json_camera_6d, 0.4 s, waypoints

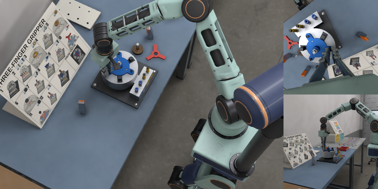R -139 -99 1906, -1 39 92, -65 70 -30, 8. Base. Camera 1849, 1 -39 -92
{"arm": {"position": [-0.139, -0.099, 1.906], "rotation": [0.764, 0.598, -0.244, -0.646, 0.701, -0.303], "gripper": 0.008}, "base": [0.000, 0.000, 0.000]}

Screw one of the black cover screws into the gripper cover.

{"arm": {"position": [-0.139, -0.099, 1.908], "rotation": [0.009, 0.921, -0.390, -1.000, 0.005, -0.012], "gripper": 0.000}, "base": [0.000, 0.000, 0.000]}
